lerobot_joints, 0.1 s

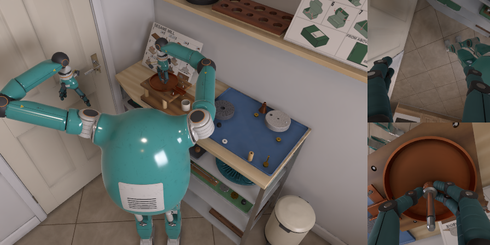R joints 104 33 -77 67 -80 91 -152, 540 -37 147, 0 0 -100, 88 47 0, 16, tips 0 -17 145, 12 16 146, -12 16 146. L joints 80 121 -49 131 -57 94 -74, 252 378 239, 0 -1 -100, -35 -94 1, 126, tips 0 75 145, 12 -74 147, -12 -74 147. Torso joints 481. Base. Camera -797 -186 1198, 69 2 -73, 2 -100 0
{"right_j1.pos": 104.5, "right_j2.pos": 33.1, "right_j3.pos": -77.5, "right_j4.pos": 67.2, "right_j5.pos": -80.3, "right_j6.pos": 91.2, "right_j7.pos": -151.9, "right_grip.pos": 13, "right_thumb_x.pos": 0.0, "right_thumb_y.pos": -16.9, "right_thumb_z.pos": 144.5, "right_index_x.pos": 11.5, "right_index_y.pos": 16.5, "right_index_z.pos": 145.9, "right_middle_x.pos": -11.5, "right_middle_y.pos": 15.9, "right_middle_z.pos": 146.1, "left_j1.pos": 79.9, "left_j2.pos": 121.0, "left_j3.pos": -49.5, "left_j4.pos": 131.4, "left_j5.pos": -57.0, "left_j6.pos": 93.7, "left_j7.pos": -74.3, "left_grip.pos": 100, "left_thumb_x.pos": 0.0, "left_thumb_y.pos": 75.1, "left_thumb_z.pos": 145.4, "left_index_x.pos": 11.5, "left_index_y.pos": -74.1, "left_index_z.pos": 146.5, "left_middle_x.pos": -11.5, "left_middle_y.pos": -74.1, "left_middle_z.pos": 146.5, "t1.pos": 480.6, "forward.pos": 0.0, "left.pos": 0.0, "turn_left.pos": 0.0}

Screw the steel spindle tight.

{"right_j1.pos": 105.0, "right_j2.pos": 33.1, "right_j3.pos": -78.5, "right_j4.pos": 67.3, "right_j5.pos": -79.5, "right_j6.pos": 90.7, "right_j7.pos": -125.3, "right_grip.pos": 1, "right_thumb_x.pos": 0.0, "right_thumb_y.pos": 1.9, "right_thumb_z.pos": 136.6, "right_index_x.pos": 11.5, "right_index_y.pos": 2.0, "right_index_z.pos": 140.4, "right_middle_x.pos": -11.5, "right_middle_y.pos": 0.0, "right_middle_z.pos": 140.1, "left_j1.pos": 79.9, "left_j2.pos": 121.1, "left_j3.pos": -49.5, "left_j4.pos": 131.4, "left_j5.pos": -57.0, "left_j6.pos": 93.7, "left_j7.pos": -74.3, "left_grip.pos": 100, "left_thumb_x.pos": 0.0, "left_thumb_y.pos": 75.2, "left_thumb_z.pos": 145.4, "left_index_x.pos": 11.5, "left_index_y.pos": -74.1, "left_index_z.pos": 146.5, "left_middle_x.pos": -11.5, "left_middle_y.pos": -74.1, "left_middle_z.pos": 146.5, "t1.pos": 480.7, "forward.pos": 0.0, "left.pos": 0.0, "turn_left.pos": 0.0}
